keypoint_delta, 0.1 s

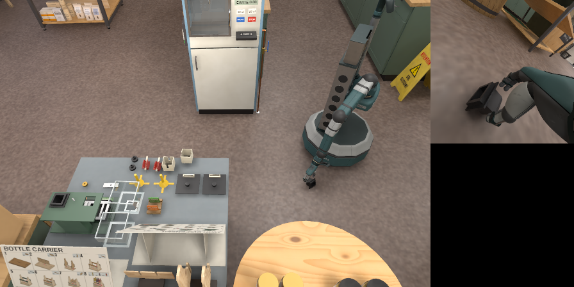R 675 1999 1278, 7 99 -11, -83 0 -55, 68, tips 15 5 124, 24 89 126, 6 88 125. Base. Camera 2067, -4 76 64, 100 5 0

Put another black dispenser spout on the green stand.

R501519498496499496511501506t500505500i500498500m500495500
